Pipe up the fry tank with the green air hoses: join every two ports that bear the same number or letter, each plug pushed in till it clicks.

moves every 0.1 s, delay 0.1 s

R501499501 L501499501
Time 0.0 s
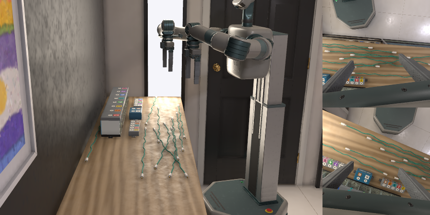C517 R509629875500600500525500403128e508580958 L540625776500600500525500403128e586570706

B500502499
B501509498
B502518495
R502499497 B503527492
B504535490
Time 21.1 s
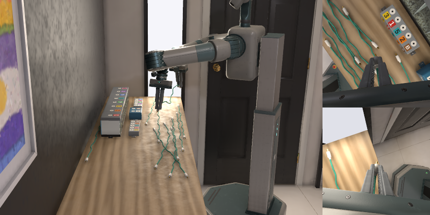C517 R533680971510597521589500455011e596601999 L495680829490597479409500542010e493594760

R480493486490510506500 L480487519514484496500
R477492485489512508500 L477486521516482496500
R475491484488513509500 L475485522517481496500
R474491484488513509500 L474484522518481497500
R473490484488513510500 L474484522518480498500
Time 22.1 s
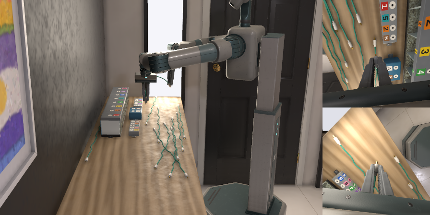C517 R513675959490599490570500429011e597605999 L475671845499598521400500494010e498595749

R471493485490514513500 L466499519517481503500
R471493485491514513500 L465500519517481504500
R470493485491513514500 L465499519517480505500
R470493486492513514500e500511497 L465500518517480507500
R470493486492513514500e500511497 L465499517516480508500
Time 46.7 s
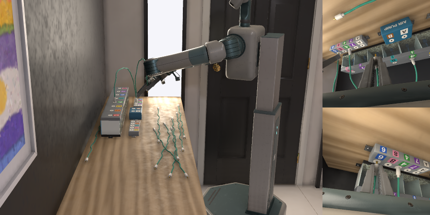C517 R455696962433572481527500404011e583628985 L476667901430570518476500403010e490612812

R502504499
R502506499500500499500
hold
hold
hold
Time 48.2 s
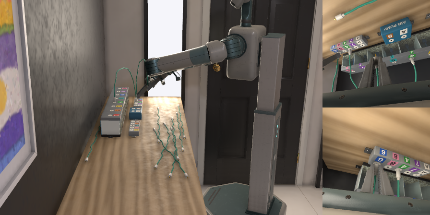C517 R455699962434573481527500404011e582629984 L477667901430569518476500403010e490612812

R509533501
R509532501
R507525501501500494500
R505516500501500496500
R503507499500500498500
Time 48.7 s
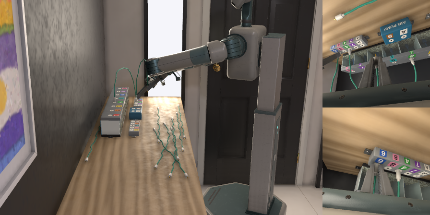C517 R455699962433572481527500404011e581630983 L477667901430569518476500403010e490613812

R501500499500500500500
R500498499
hold
hold
hold
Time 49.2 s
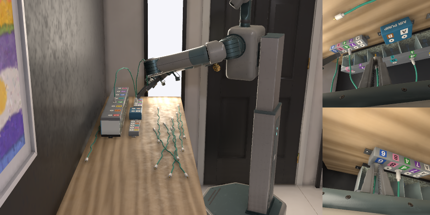C517 R455699962433572481527500404011e583630984 L476667901430570518476500403010e490612812

hold
hold
R501498499500500500512 L499500503
R501497499 L496501508500501500500
R503496499 L485503513500502500500
R506493500 L473504515500503500500e499495503
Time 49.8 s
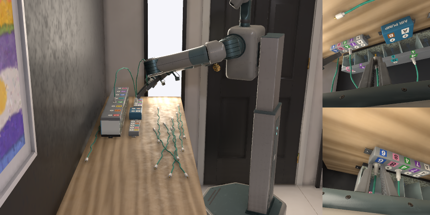C517 R455699962433572481527500404023e583630984 L476667902430569518475500403010e490612812

R511488501e507494509 L459504514500503500500e498493498
R516483502e512491514 L449504513500504500500e497492495
R522475503e518487519 L443503511500504500500e497493494
R527468502 L440503510501504501500e498494495
R533460501 L441503509501504501500e498494498
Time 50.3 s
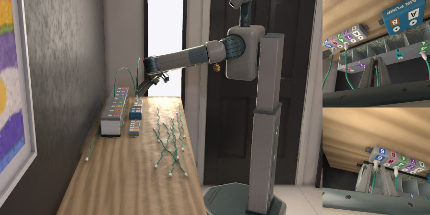C517 R460693963433572481527500404023e587627989 L457670908432570520471499404010e489610812

R536454500 L443504509
R534450499 L448504508501503500500
R529451498 L453503508
R520458498 L458503506
R511468498 L463504505
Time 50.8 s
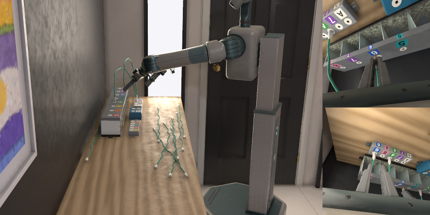C517 R473675964433572482527500404023e599619999 L436672912432570523467500405010e489608812

R505480499 L471503504e502500513
R502490498 L479502503
hold
hold
L499499499
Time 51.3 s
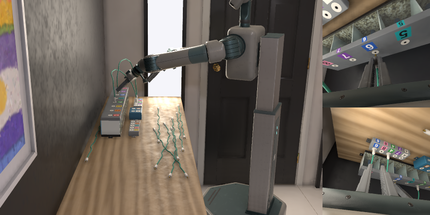C517 R474669964433572481527500404023e601616999 L425673914432570524467500406010e489608816

hold
hold
hold
hold
hold
L501501498500500501500
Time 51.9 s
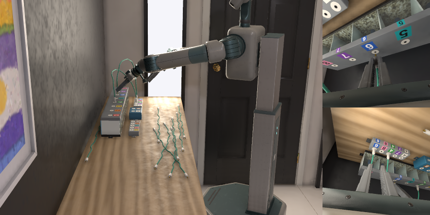C517 R474668964433572481527500404023e601616999 L425673914432570524467500406010e489608816

L501503498500500502500
L501505498
L501506499
L501507499
L502507498
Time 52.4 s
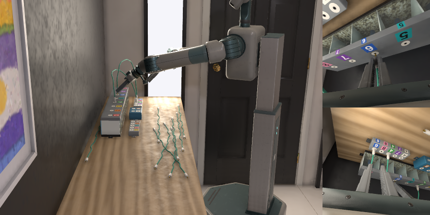C517 R475668964433572481527500404023e601616999 L425675913431569524467499406010e490609816

L501505498
L501505498500499499500
hold
hold
hold
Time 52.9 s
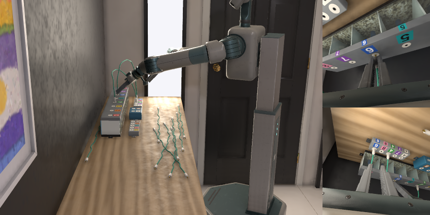C517 R475668964433572481527500404023e601616999 L425676913431568524468500405010e490611816

L501509497499500498500
L501515496498500497500
L502520496498500496500
L502524495497500495500
L502529494497499494500
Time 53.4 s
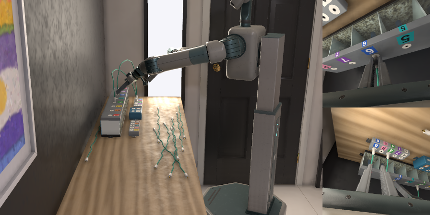C517 R475668964433572481527500404023e601616999 L425677913431568524468500405010e490611816

L502533493496499493500e504507510
L502531493
L503528493
L502522495497500495500
L502514496498500497500
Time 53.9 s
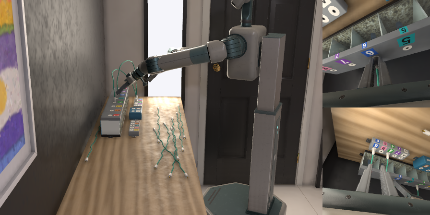C517 R475668964433572481527500404023e600616999 L425678913431569523468500405011e490611818

L502506497499500499500
L501500499500500501500
L501498499
hold
hold
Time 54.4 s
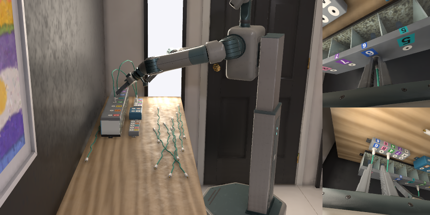C517 R474669964434572481527500404023e601616999 L425678913431568523468499405012e490611817

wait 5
L501497498
hold
hold
R504500498501499498500 L501497498501500500510
R508502498502497495500
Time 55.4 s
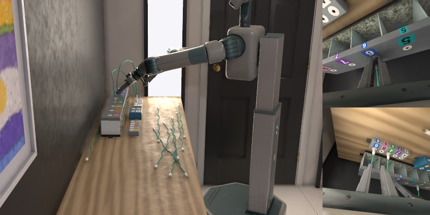C517 R474669964434572481527500404023e601616999 L425678913431568523468499405012e490611816

R515505498503494490500 L504495497
R520508498505491486500 L506495497
R525510498506489482500 L512490495499501500500
R528510498508487480500 L518486494499502499500
R530509497509487480500e478481494 L528484495498505496500e495487489
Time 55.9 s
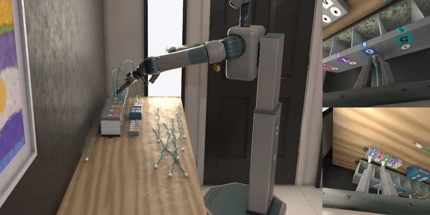C517 R480671964446581480535500406023e599612999 L427676913431568524467500405022e490611815

R530509498510487480500 L537485496497508493500e495485486
R530509499510487480500 L545488498495513490500e494481488
R530509500511487480500 L550491499494516487500
R530509501512487480500 L553492500492518486500
R530507501513487481500 L555492500491518485500
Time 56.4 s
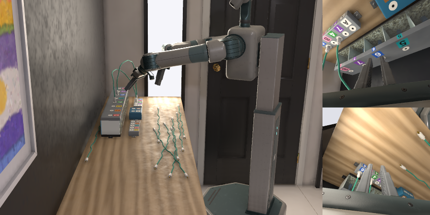C517 R493676964476596485554500416023e591605999 L443671912443577529454499411022e487604809

R530508501514487481500 L556492500491519486500
R529507503514487482500 L556492499490519486500e498483504
R529507503515487483500 L556492499489519486500e498481506
R528506503515487483500 L555492498488519487500
R529507503516487484500e476494484 L555493496488519488500
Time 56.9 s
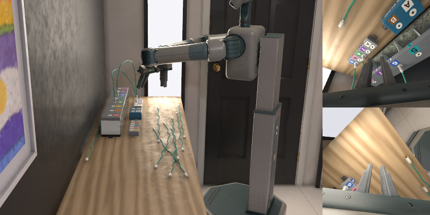C517 R503679965500600501567500426023e582601995 L463668912465589530434499425022e486597807

R528506504517487484500e476493483 L554494492487519488500
R528505504517487485500 L552495484486519489500
R527505504518487486500 L549497477486519490500
R527504504518487486500 L541498468486518491500
R526504504519487487500 L531499460485518491500
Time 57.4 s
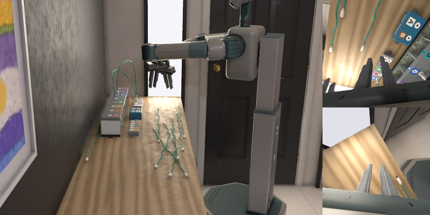C517 R516682967520594528581500441023e575599990 L486666907488598518415499447022e486591811

R524503504519488488500e479495482 L520500452484518492500
R522503503518488489500e478490481 L511500446484519493500
R518501503515491492500e480487483 L506499443484519494500
R514501502511493494500e484490486 L503499442484519495500
Re490494491 L502498442483519496500
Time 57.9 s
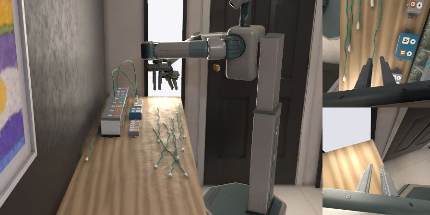C517 R524684968526580553589501455023e567596983 L492666888500600499404499471022e485588805

R505500501 L502498443483519497500
L502498443483518498500
L501498443483518499500
L500498443482518499500e499492489
R501499499 L498500445482519500500e500492492
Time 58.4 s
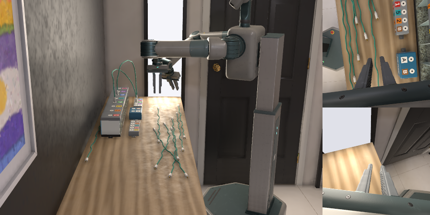C517 R526684969527578557590501457023e565594982 L493666865500597476400499497022e485585798

L495506452482519501500e500495500
L492514460483518502500e499502506
L488524472483518503500e500505519
L485531480483518504500e500503529
Re499500499 L483534485484518505500e501507535
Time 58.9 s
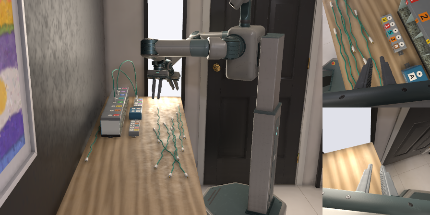C517 R526684969527578557590501457023e565594982 L490671848489588455403500523022e485584798

Re499499499 L483533488486518506500e502512533
L487528491489514505500
L490520493492511504500
L495511496
hold
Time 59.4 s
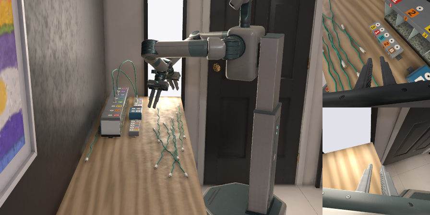C517 R526684969527578557590500457023e565594982 L484683843474578444409500543022e486587809

L500501499
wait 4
L501500500
R501500500
hold
hold
hold
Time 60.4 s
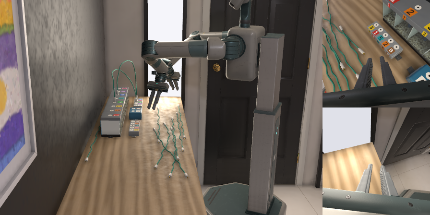C517 R526684969527578557590500457023e565594982 L484684843472578443410500544022e486589810

hold
B497499508
B492498522
B487496539
B483495552
B480494561
